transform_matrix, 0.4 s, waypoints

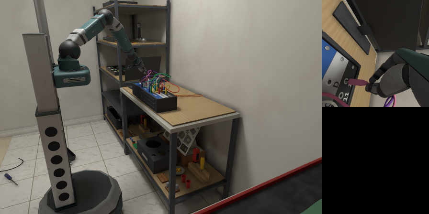R 655 337 964, 54 -19 -82, 40 92 5, 0, tips 15 37 125, 16 56 126, 6 43 74. Base. Camera 2 -1338 1339, 40 85 -35, 91 -42 0
matrix: -0.740 0.398 0.542 0.655 0.353 0.916 -0.190 0.337 -0.572 0.050 -0.818 0.964; gripper: 0.000; thumb: 0.015 0.037 0.125; index: 0.016 0.056 0.126; middle: 0.006 0.043 0.074
base: 0.000 0.000 0.000

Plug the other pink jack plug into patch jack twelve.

matrix: -0.741 0.397 0.542 0.656 0.352 0.916 -0.190 0.336 -0.572 0.050 -0.819 0.956; thumb: 0.016 0.050 0.122; index: 0.018 0.046 0.123
